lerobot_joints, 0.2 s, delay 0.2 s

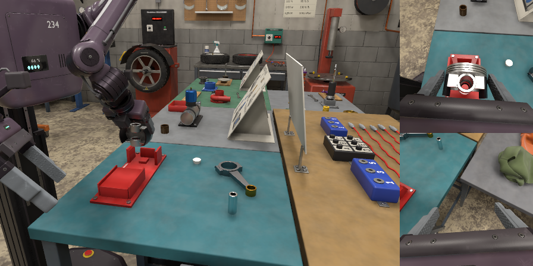R joints 1 72 10 129 -71 -8 -106, 461 -264 201, 50 35 -79, 72 -68 16, 110. L joints 122 -8 -127 112 -79 39 112, 312 128 151, -19 63 -76, 97 26 -3, 85. Torso joints 741. Base. Camera 838 -504 438, -42 84 -35, 89 45 1
{"right_j1.pos": 1.0, "right_j2.pos": 72.2, "right_j3.pos": 10.1, "right_j4.pos": 128.8, "right_j5.pos": -71.4, "right_j6.pos": -8.1, "right_j7.pos": -106.5, "right_grip.pos": 100, "left_j1.pos": 122.2, "left_j2.pos": -7.9, "left_j3.pos": -127.0, "left_j4.pos": 112.4, "left_j5.pos": -79.1, "left_j6.pos": 39.2, "left_j7.pos": 112.3, "left_grip.pos": 77, "t1.pos": 740.7, "forward.pos": 0.0, "left.pos": 0.0, "turn_left.pos": 0.0}

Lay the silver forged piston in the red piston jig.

{"right_j1.pos": 0.9, "right_j2.pos": 72.2, "right_j3.pos": 10.2, "right_j4.pos": 128.8, "right_j5.pos": -71.4, "right_j6.pos": -8.1, "right_j7.pos": -106.5, "right_grip.pos": 100, "left_j1.pos": 120.2, "left_j2.pos": -13.1, "left_j3.pos": -131.0, "left_j4.pos": 111.3, "left_j5.pos": -75.4, "left_j6.pos": 39.9, "left_j7.pos": 117.3, "left_grip.pos": 63, "t1.pos": 740.8, "forward.pos": 0.0, "left.pos": 0.0, "turn_left.pos": 0.0}
